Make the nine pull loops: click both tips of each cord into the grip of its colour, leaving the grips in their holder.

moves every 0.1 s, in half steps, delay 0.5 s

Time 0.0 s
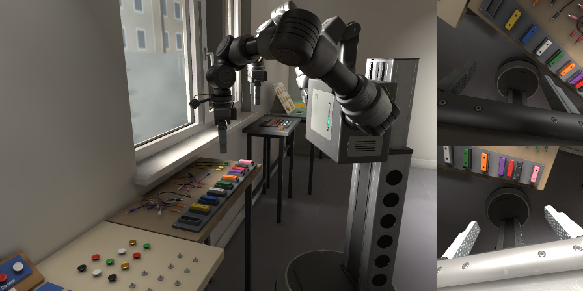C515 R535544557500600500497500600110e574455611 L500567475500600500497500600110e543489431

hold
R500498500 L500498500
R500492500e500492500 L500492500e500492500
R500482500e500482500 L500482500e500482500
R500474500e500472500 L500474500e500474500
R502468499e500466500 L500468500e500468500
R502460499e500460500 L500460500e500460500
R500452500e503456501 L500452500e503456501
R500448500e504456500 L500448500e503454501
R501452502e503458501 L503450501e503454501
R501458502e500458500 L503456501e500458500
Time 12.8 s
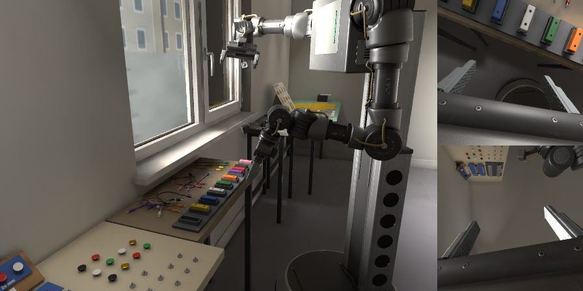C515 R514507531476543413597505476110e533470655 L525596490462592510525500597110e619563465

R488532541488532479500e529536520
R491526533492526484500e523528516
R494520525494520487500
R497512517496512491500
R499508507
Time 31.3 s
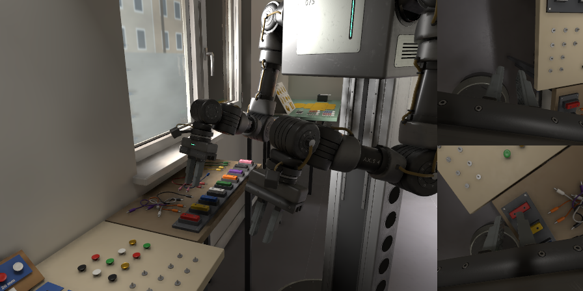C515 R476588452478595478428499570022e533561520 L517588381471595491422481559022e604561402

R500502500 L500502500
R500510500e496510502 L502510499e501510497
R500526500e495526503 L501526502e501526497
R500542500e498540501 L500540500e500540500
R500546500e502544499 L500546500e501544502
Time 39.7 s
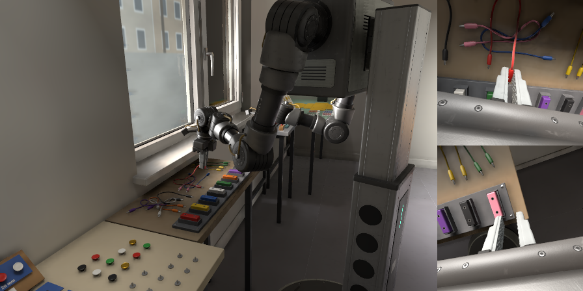C515 R538601589473595515546499589022e620573556 L480602537486597518548491587008e523571462

L511440506522522523500
L512440507522520523500
L512440507524518522500
L510442507526514523500
L510444507527510525500
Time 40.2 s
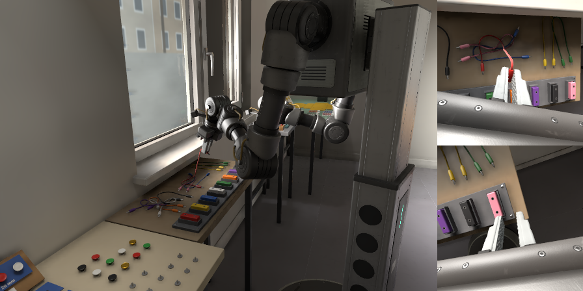C515 R538601589473595515546499589022e620573556 L483586538472587541566487574008e525573453

L510444507527508525500e471496447
L510444507528508522500e508502465
L511444506528508522500e529504473
L511442506529508524500e511500462
L513442505529508524500e492496455
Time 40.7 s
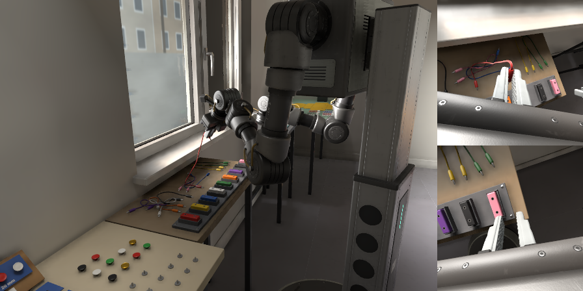C515 R538601589473595515546499589022e620573556 L486570540463568563579488560008e530574445

L512442503531510523500e489494457
L512444503531510523500e485494458
L513444505530510521500e483492464
L515442504528510522500
L514444502528510522500
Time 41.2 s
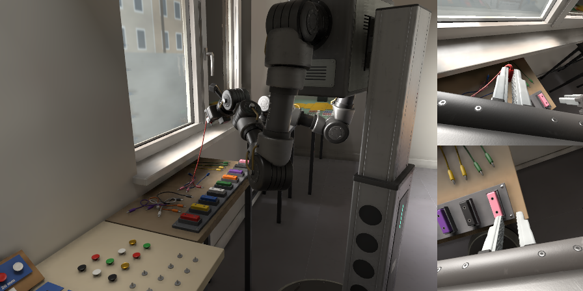C515 R538601589473595515546499589022e620573556 L489555542456541580586491551008e531574435

L512458501522508518500
L506470499515506513500
L504484500508504507500
hold
hold
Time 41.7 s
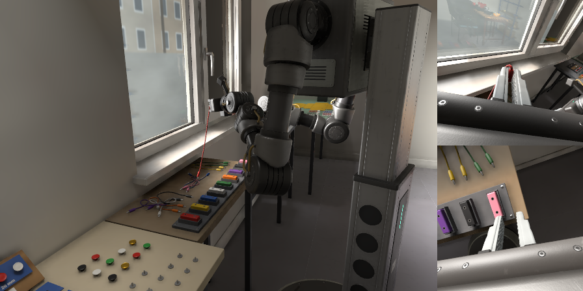C515 R538601589473595515546499589022e620573556 L493540543459509591591498541008e527572426

hold
hold
hold
hold
hold
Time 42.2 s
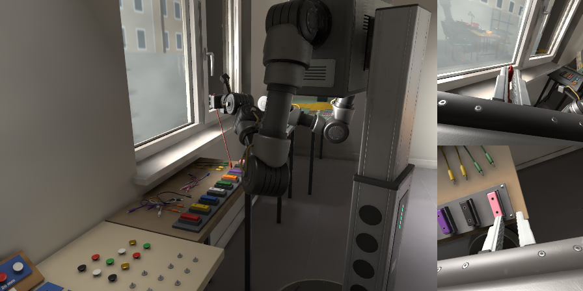C515 R538601589473595515546499589022e620573555 L494536543461500592592500539008e526572424

L500500500
hold
hold
hold
hold
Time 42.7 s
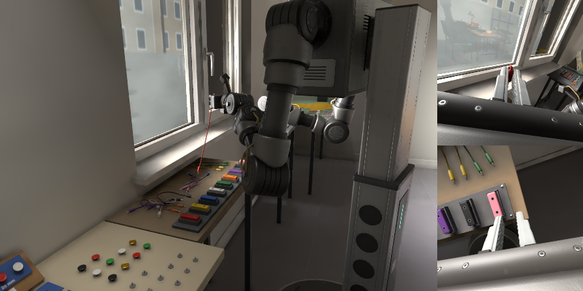C515 R538601589473595515546499589022e620573556 L494536543461500592592500539008e526572424

hold
hold
hold
hold
hold
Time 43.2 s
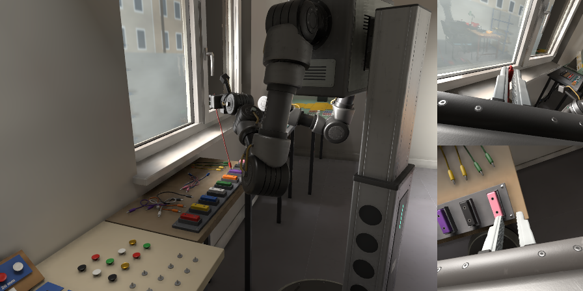C515 R538601589473595515546499589022e620573556 L494536543461500592592500539008e526572424

hold
hold
hold
hold
hold
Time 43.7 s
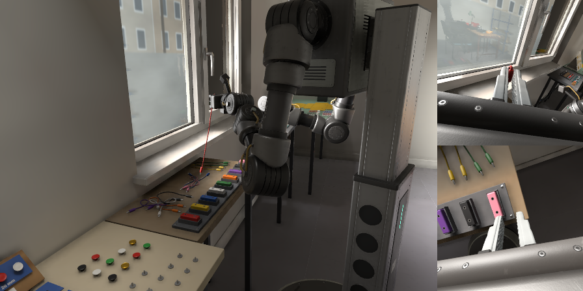C515 R538601589473595515546499589022e620573556 L494536543461500592592500539008e526572424

hold
hold
hold
hold
hold
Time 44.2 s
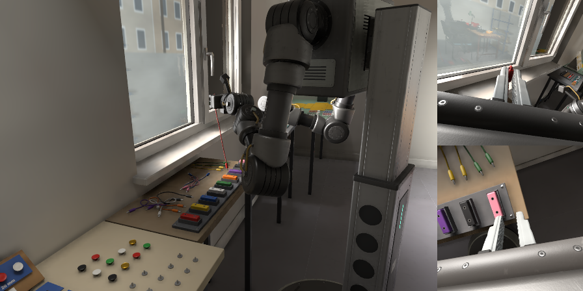C515 R538601589473595515546499589022e620573556 L494536543461500592592500539008e526572424

hold
hold
hold
hold
hold
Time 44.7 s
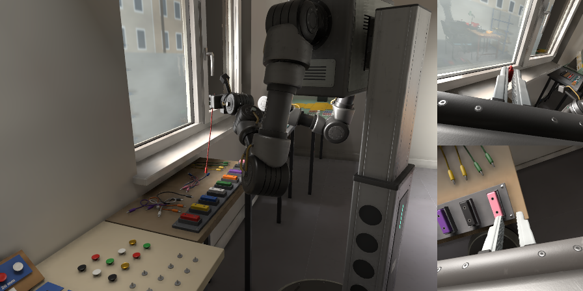C515 R538601589473595515546499589022e620573556 L494536543461500592592500539008e526572424

hold
hold
hold
hold
hold
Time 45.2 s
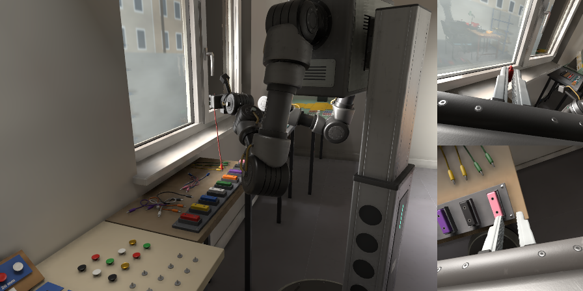C515 R538601589473595515546499589022e620573556 L494536543461500592592500539008e526572424

hold
hold
hold
hold
hold
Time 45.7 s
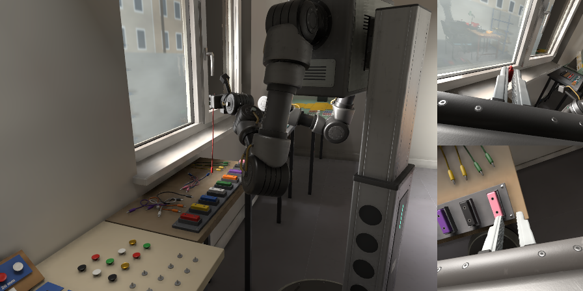C515 R538601589473595515546499589022e620573556 L494536543461500592592500539008e526572424

hold
hold
hold
hold
R500500500504494498500 L501506497499500498500
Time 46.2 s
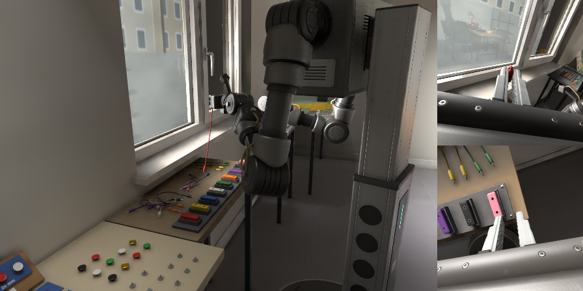C515 R538601589473595515546499589022e620573556 L494536543461500592592500539008e526572424

R500500500507488497500 L504514494496500497500
R500498500512480497500 L506522489494500496500
R500498500517474494500 L508528485491498495500
R500500500519472493500 L507534481489492494500
R500500500519472493500 L501532484487490495500
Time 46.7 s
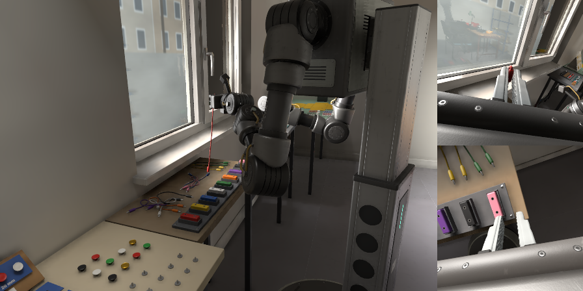C515 R538601589473595515545498589022e620573556 L494536542461500592592500539008e526572424

R500500500516476492500 L487524491481490493500
R500500500513482494500 L474516497477492489500
R497500499505490497500 L462514500475492483500
R497500499502496499500 L458512500473492484500
L457508498471492485500
